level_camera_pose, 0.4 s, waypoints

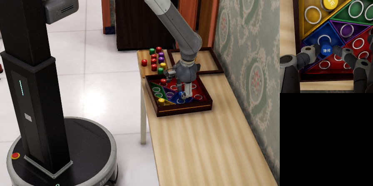R 190 1059 1414, -4 99 14, -29 -15 95, 24, tips 0 -24 176, 30 95 176, 0 23 178, -30 94 176. Base. Camera 1814, 0 60 80, 100 0 0
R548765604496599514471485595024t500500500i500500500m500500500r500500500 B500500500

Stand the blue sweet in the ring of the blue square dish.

R548770603496599514471486594009t500509497i500500499m500486496
